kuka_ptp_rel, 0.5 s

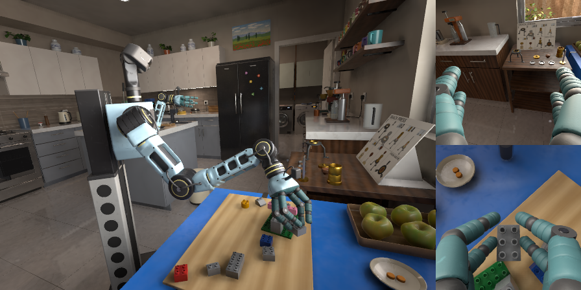R joints 28 14 22 87 -30 -92 136, 495 -577 99, 11 -64 -76, -99 -17 0, 17, tips 19 -17 131, 19 16 131, -19 22 132, -19 -22 132. L joints -7 44 71 128 100 -83 68, 377 422 423, 91 -38 -19, -40 -90 -14, 112, tips 19 66 131, 19 -66 131, -19 -66 131, -19 66 131. Torso joints 634. Base. Camera 180 -997 439, 23 95 -23, 97 -25 -6

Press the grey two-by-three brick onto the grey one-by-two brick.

R: PTP_REL {A1 -6.49, A2 0.74, A3 1.01, A4 9.68, A5 14.14, A6 3.20, A7 -16.99}
R: GRIP(15.1)
R: SET_thumb({thumb_x 0.0, thumb_y 2.7, thumb_z -0.5})
R: SET_index({index_x 0.0, index_y -4.9, index_z -1.1})
R: SET_middle({middle_x 0.0, middle_y -3.3, middle_z -0.8})
R: SET_ring({ring_x 0.0, ring_y 4.0, ring_z -1.6})
L: PTP_REL {A1 -0.04, A2 -0.11, A3 -0.05, A4 0.02, A5 -0.04, A6 0.03, A7 -0.10}
